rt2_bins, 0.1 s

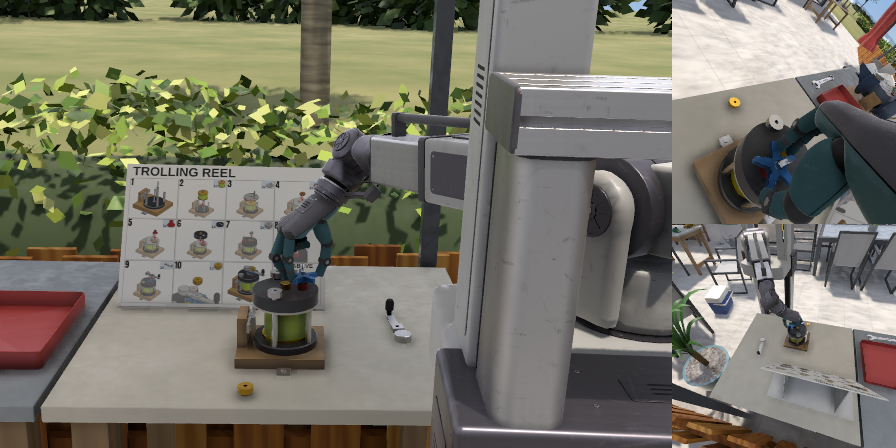R 497 403 153, 0 -2 -100, -48 88 -1, 44, tips 15 15 122, 23 71 122, 7 76 122, -8 30 75, -17 31 66. Base. Camera -757 324 621, 96 2 -29, 3 -100 3

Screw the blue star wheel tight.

0 127 128 128 127 129 86 177 128 125 129 129 130 128 128 130 128 128 128 127 128 129 127 128 128 128
